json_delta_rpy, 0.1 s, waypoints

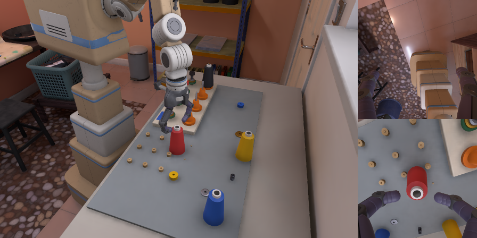R -179 -645 975, 0 -1 -100, 99 -13 0, 51, tips 0 -34 132, 0 33 132. L 454 134 1057, 0 0 -100, 0 -100 0, 126, tips 0 75 146, 0 -74 147. Base. Camera -696 -1009 1480, 66 45 -60, 57 -82 0

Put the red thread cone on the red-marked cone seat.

{"right": {"position": {"x": -0.8, "y": 0.4, "z": -18.4}, "rotation": {"roll": 0.0, "pitch": 0.1, "yaw": -0.1}, "grip": 0.41, "thumb": {"thumb_x": 0.0, "thumb_y": -0.4, "thumb_z": -0.1}, "index": {"index_x": 0.0, "index_y": 0.3, "index_z": 0.1}}, "left": {"position": {"x": 0.6, "y": -0.1, "z": -0.1}, "rotation": {"roll": 0.0, "pitch": -0.1, "yaw": 0.0}}, "base": {"forward": -0.1, "left": 0.0, "turn_left": 0.0}}
